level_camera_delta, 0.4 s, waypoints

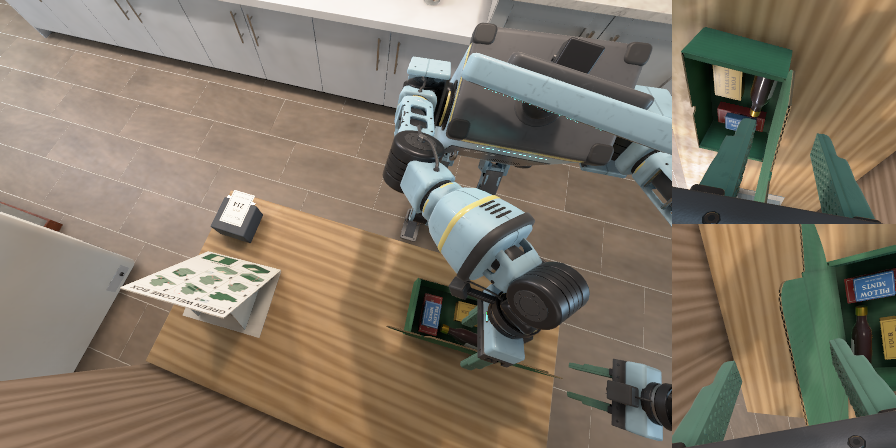R 201 623 -7, -21 93 -29, 26 34 90, 70. L 436 727 -82, -40 90 15, -28 3 -96, 44. Base. Camera 1771, -7 94 35, 100 7 0

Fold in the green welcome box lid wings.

R501503500500500500490 L490521504500500500484 B500500500
